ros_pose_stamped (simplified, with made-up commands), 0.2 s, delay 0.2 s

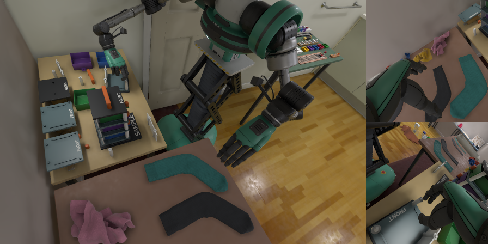R 445 -230 899, 0 0 -100, -10 100 0, 34, tips 16 24 124, 23 74 125, 6 73 125, -10 41 63, -21 39 57. L 381 430 1109, 0 0 -100, -100 0 0, 96, tips 15 12 123, 21 -106 124, 4 -106 126, -13 -107 122, -28 -104 102. Base. Camera 752 502 1599, -47 -38 -80, -78 60 18
right_pose: {position: {x: 0.4451, y: -0.2304, z: 0.8991}, orientation: {x: 0.049, y: -0.999, z: -0.001, w: 0.000}}
right_gripper: {position: 0.0340}
right_thumb: {thumb_x: 0.0157, thumb_y: 0.0243, thumb_z: 0.1240}
right_index: {index_x: 0.0233, index_y: 0.0740, index_z: 0.1251}
right_middle: {middle_x: 0.0062, middle_y: 0.0726, middle_z: 0.1249}
right_ring: {ring_x: -0.0097, ring_y: 0.0405, ring_z: 0.0634}
right_little: {little_x: -0.0209, little_y: 0.0391, little_z: 0.0574}
left_pose: {position: {x: 0.3807, y: 0.4305, z: 1.1087}, orientation: {x: -0.707, y: 0.707, z: 0.000, w: 0.001}}
left_gripper: {position: 0.0960}
left_thumb: {thumb_x: 0.0150, thumb_y: 0.0121, thumb_z: 0.1230}
left_index: {index_x: 0.0211, index_y: -0.1057, index_z: 0.1242}
left_middle: {middle_x: 0.0036, middle_y: -0.1064, middle_z: 0.1259}
left_ring: {ring_x: -0.0126, ring_y: -0.1069, ring_z: 0.1215}
left_little: {little_x: -0.0281, little_y: -0.1044, little_z: 0.1022}
base: {forward: 0.0000, left: 0.0000, turn_left: 0.000}

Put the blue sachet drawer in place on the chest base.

right_pose: {position: {x: 0.4670, y: -0.2634, z: 0.9151}, orientation: {x: 0.144, y: -0.988, z: 0.061, w: 0.019}}
right_gripper: {position: 0.0341}
right_thumb: {thumb_x: 0.0147, thumb_y: 0.0217, thumb_z: 0.1245}
right_index: {index_x: 0.0233, index_y: 0.0716, index_z: 0.1259}
right_middle: {middle_x: 0.0062, middle_y: 0.0717, middle_z: 0.1257}
right_ring: {ring_x: -0.0097, ring_y: 0.0409, ring_z: 0.0651}
right_little: {little_x: -0.0209, little_y: 0.0392, little_z: 0.0592}
left_pose: {position: {x: 0.3805, y: 0.4307, z: 1.1085}, orientation: {x: -0.707, y: 0.707, z: 0.000, w: 0.001}}
left_thumb: {thumb_x: 0.0150, thumb_y: 0.0120, thumb_z: 0.1231}
left_middle: {middle_x: 0.0037, middle_y: -0.1060, middle_z: 0.1258}
base: {forward: 0.0000, left: 0.0001, turn_left: 0.000}
